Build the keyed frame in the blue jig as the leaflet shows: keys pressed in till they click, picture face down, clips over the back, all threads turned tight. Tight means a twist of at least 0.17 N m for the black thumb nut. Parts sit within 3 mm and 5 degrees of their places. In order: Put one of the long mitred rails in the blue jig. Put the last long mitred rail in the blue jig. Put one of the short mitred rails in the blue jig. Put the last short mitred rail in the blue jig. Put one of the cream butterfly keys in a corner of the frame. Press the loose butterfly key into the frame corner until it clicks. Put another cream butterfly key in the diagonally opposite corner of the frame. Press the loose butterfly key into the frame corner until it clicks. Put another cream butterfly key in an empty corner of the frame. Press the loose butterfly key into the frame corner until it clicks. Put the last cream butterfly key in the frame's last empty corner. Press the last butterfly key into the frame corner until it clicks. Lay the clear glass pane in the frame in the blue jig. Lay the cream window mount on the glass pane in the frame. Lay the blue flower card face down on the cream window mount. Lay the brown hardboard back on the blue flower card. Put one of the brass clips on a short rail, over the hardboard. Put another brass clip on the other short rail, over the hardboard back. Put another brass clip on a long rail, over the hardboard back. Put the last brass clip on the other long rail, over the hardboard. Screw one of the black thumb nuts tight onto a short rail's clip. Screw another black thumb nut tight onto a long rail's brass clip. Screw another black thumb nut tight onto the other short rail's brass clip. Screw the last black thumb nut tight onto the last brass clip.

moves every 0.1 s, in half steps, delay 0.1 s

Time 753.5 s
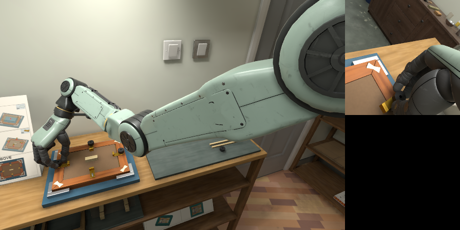C531 R405630374501600497438498421014t519538649i531572650m508572650r487552567e486576349

R495496492503500502500m500501500
R495496490504500500500i500501500
R502496478t500501500i500501500m500502500
R510498464502500501500t500501499i500503500m500503500
R500500458t501499499i500507500m500506500r500499502
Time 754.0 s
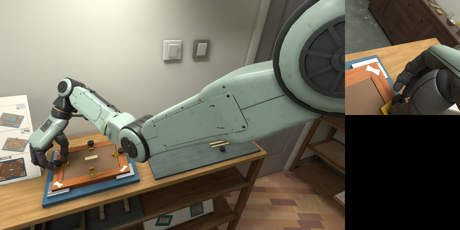C531 R405630371500600500438500422023t518531650i531573650m508573650r487552567e487579346

R483502459t502501498i500507500m500506500r500497507
R466502475r500497508
R455502493t499507498r500498508
R461500518i499500500r500500506
R473498537t491504500r500500504
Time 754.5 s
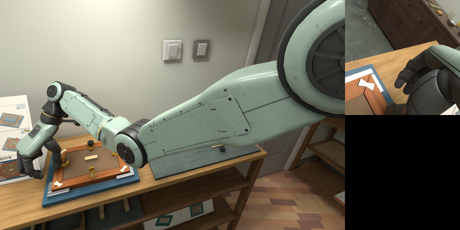C531 R398630365500600500438500422027t524534647i531581650m508580650r487548577e483577344

R496500545t493499501
R519500542t495496501
R536498525t498495501
R545498504t500495501
R537500482t502496501
